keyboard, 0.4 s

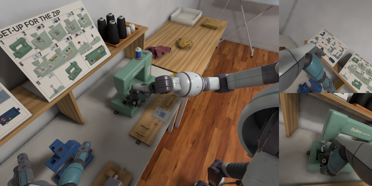R -16 749 655, -25 97 -6, -63 -11 77, 33, tips 21 21 153, 22 95 155, 9 54 93. L -201 395 169, -33 32 89, 95 9 31, 119, tips 21 13 152, 30 -130 154, 6 -130 154. Base. Camera 850, 1 72 69, 100 -1 0

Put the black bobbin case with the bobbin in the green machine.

R> a2 f12 w3 x1
